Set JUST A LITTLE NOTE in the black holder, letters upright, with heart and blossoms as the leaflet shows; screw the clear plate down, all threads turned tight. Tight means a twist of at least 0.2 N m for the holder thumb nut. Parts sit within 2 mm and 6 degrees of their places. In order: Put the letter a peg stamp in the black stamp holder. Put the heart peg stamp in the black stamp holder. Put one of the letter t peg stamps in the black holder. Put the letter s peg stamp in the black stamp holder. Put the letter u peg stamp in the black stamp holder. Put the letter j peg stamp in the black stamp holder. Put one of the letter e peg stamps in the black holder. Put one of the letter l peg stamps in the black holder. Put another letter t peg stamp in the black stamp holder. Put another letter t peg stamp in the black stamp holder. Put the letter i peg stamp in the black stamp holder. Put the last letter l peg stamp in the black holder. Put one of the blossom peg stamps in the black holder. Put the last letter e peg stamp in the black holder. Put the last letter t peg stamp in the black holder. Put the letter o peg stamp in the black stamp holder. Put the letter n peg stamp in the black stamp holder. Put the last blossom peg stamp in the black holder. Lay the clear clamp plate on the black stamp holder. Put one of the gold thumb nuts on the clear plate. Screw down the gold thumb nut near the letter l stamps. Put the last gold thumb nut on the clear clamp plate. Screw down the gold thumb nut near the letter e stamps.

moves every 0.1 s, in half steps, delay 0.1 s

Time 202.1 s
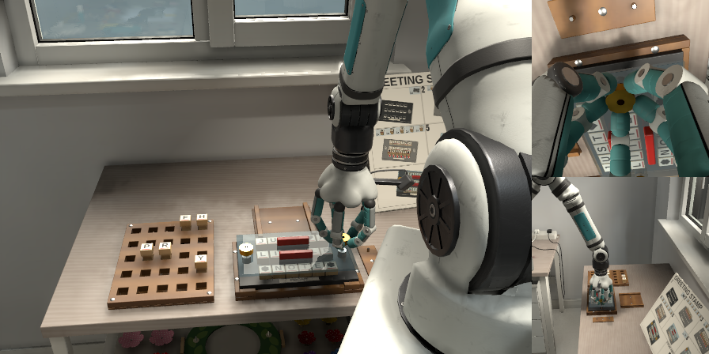C529 R535637441499600500418499443022t500481646i518494646m511515646r488516646l482494646e540486390

R499500498502418499500i495502497m498497498r503497498
R501500497500418500500t500503499l504501498
R502500499500424500500i494503497r504496498
R500504500500454500500
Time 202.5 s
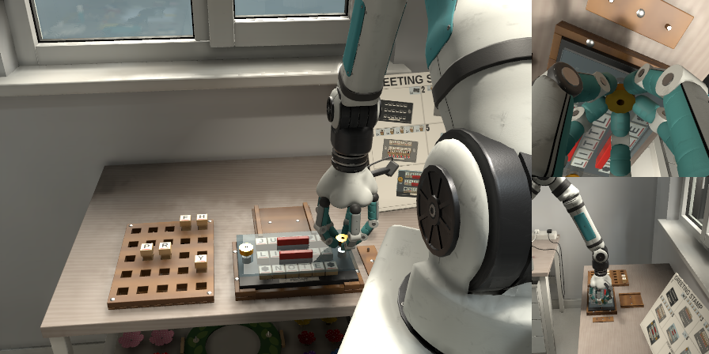C529 R535638441500600500465500406022t500481646i518494646m511515645r488516646l482494646e540487390

R499506498500484500500
hold
hold
R501500497501514502500t500504498i493503496m497496498r504495497l506502497
